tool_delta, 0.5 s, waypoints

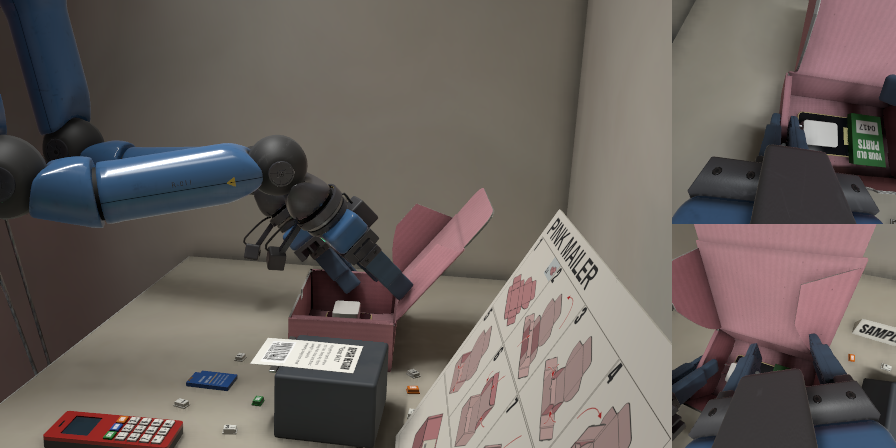R 79 325 1025, 66 71 24, 34 0 -94, 69. L 32 379 1175, 67 74 -9, -14 0 -99, 13. Base. Camera 1233, 1 24 97, 100 -3 0

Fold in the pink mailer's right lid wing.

R496496493500500500501 L495501505499500500494 B500500500
